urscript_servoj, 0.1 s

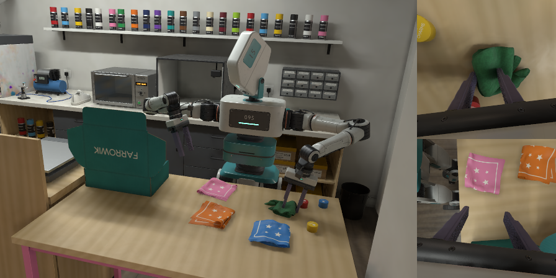R joints 96 81 -72 126 -64 91 -31, 337 -262 181, 6 34 -94, 99 -17 0, 80. L joints 103 59 -112 109 -80 70 41, 426 248 23, -2 -17 -98, -9 -98 18, 47. Torso joints 328. Base. Camera 1768 224 747, -92 -24 -32, -27 96 4
servoj([1.6722, 1.4124, -1.2635, 2.1936, -1.1227, 1.5909, -0.5473]) # right
rq_move(95) # right
servoj([1.7904, 1.0376, -1.9602, 1.9071, -1.3926, 1.2289, 0.7105]) # left
rq_move(161) # left
set_torso([0.328])
set_base([0.000, 0.000, 0.0000])

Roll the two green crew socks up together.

servoj([1.6730, 1.4088, -1.2633, 2.1913, -1.1226, 1.5925, -0.5453]) # right
servoj([1.7738, 1.0509, -1.9524, 1.9013, -1.3747, 1.2073, 0.6842]) # left
rq_move(177) # left
